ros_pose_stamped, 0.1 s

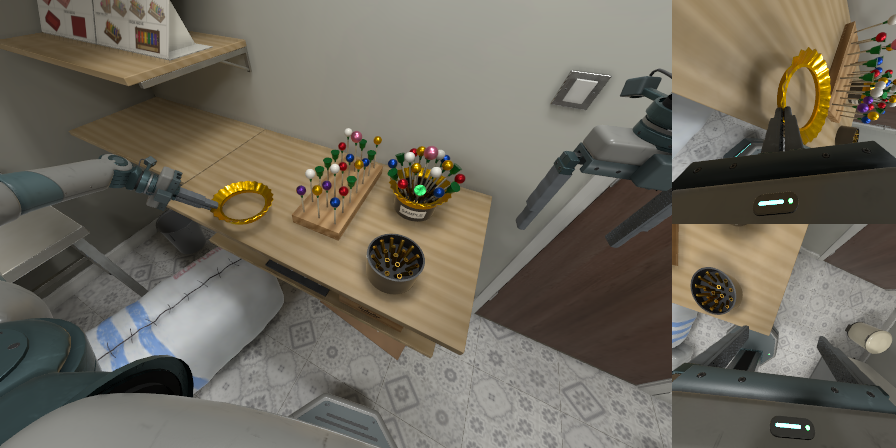R 503 -279 327, 0 0 -100, 0 -100 0, 128. L 583 581 73, 39 -61 -69, 37 -59 72, 4. Base. Camera 131 24 646, 64 19 -75, 28 -96 0
right_pose: {position: {x: 0.5033, y: -0.2793, z: 0.3275}, orientation: {x: 1.000, y: 0.000, z: -0.001, w: 0.001}}
right_gripper: {position: 0.1280}
left_pose: {position: {x: 0.5834, y: 0.5814, z: 0.0728}, orientation: {x: 0.884, y: 0.254, z: 0.111, w: 0.377}}
left_gripper: {position: 0.0038}
base: {forward: 0.0000, left: 0.0000, turn_left: 0.000}

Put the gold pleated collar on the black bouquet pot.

right_pose: {position: {x: 0.5030, y: -0.2796, z: 0.3271}, orientation: {x: 1.000, y: 0.000, z: -0.001, w: 0.001}}
left_pose: {position: {x: 0.5358, y: 0.5310, z: 0.0956}, orientation: {x: 0.887, y: 0.235, z: 0.103, w: 0.384}}
left_gripper: {position: 0.0059}
base: {forward: -0.0001, left: 0.0000, turn_left: 0.000}
